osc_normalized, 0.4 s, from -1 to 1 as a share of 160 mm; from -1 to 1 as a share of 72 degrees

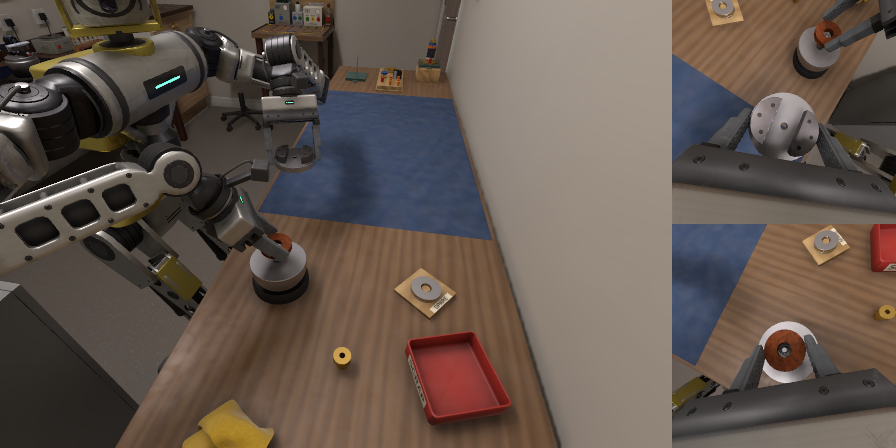R 399 -190 113, 43 36 -83, 64 -77 0, 55. L 361 19 160, 23 -46 -86, -89 -45 0, 86. Base. Camera 602 -555 502, -19 73 -65, 97 26 1

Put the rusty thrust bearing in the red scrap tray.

[0.297, -0.091, 0.144, -0.002, 0.002, -0.083, 0.18, 0.000, 0.000, 0.000, 0.000, 0.000, 0.000, -0.39, 0.000, 0.000, 0.000]
